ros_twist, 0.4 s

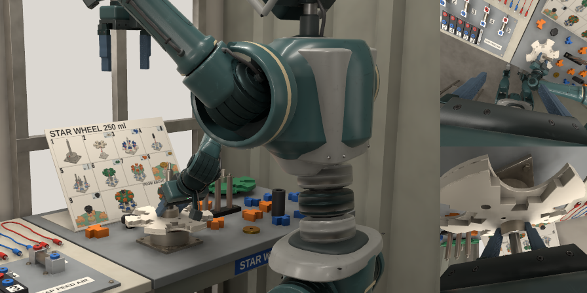R 440 -88 89, 69 -28 -67, 37 93 0, 47. L 403 108 464, 0 0 -100, 0 -100 0, 110. Base. Camera -471 1078 527, 54 -82 -18, -84 -55 1

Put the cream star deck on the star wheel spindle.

right_twist: {linear: {x: 0.000, y: 0.000, z: -0.011}, angular: {x: 0.01, y: -0.01, z: -0.03}}
right_gripper: {position: 0.035}
left_twist: {linear: {x: 0.000, y: 0.000, z: 0.000}, angular: {x: 0.00, y: 0.00, z: 0.00}}
left_gripper: {position: 0.110}
cmd_vel: {linear: {x: 0.000, y: 0.000}, angular: {z: 0.000}}
